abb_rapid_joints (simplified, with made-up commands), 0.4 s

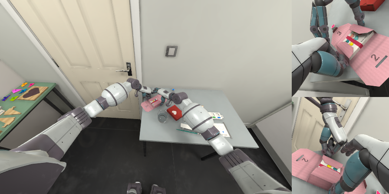R joints 34 27 -38 91 51 -39 -11, 717 -30 846, 21 31 -93, 72 59 36, 118, tips 22 -9 152, 30 129 154, 6 130 154. L joints 51 28 -53 75 64 -53 -38, 756 80 804, 12 5 -99, -43 90 0, 0, tips 47 -81 125, 29 -55 79, 8 -50 80. Torso joints 562. Base. Camera 114 9 1540, 66 8 -75, 12 -99 0
T_ROB_R: MoveAbsJ [33.8,27.2,-37.8,91.1,51.2,-38.8,-11.0], v10, fine, tool0;
T_ROB_R: g_MoveTo 117.8;
T_ROB_R: Set_thumb [22.4,-8.9,152.2];
T_ROB_R: Set_index [29.9,129.0,153.7];
T_ROB_R: Set_middle [5.8,129.8,154.4];
T_ROB_L: MoveAbsJ [51.1,27.8,-53.2,75.2,64.0,-52.7,-38.4], v10, fine, tool0;
T_ROB_L: g_MoveTo 0.0;
T_ROB_L: Set_thumb [46.5,-80.7,125.3];
T_ROB_L: Set_index [29.5,-55.4,78.8];
T_ROB_L: Set_middle [7.5,-49.9,80.4];
Set_torso [561.7];
Set_base [0.0,0.0,0.0];

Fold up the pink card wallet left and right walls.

T_ROB_R: MoveAbsJ [39.6,24.8,-40.6,87.2,48.0,-52.0,-5.5], v60, fine, tool0;
T_ROB_R: g_MoveTo 114.3;
T_ROB_R: Set_thumb [23.5,-5.0,153.5];
T_ROB_R: Set_index [29.8,129.1,154.2];
T_ROB_R: Set_middle [6.1,130.1,154.6];
T_ROB_L: MoveAbsJ [51.1,27.4,-53.4,74.1,63.9,-52.5,-38.9], v30, fine, tool0;
T_ROB_L: Set_thumb [45.8,-84.7,123.2];
T_ROB_L: Set_index [28.5,-55.4,78.8];
T_ROB_L: Set_middle [7.5,-49.8,80.4];
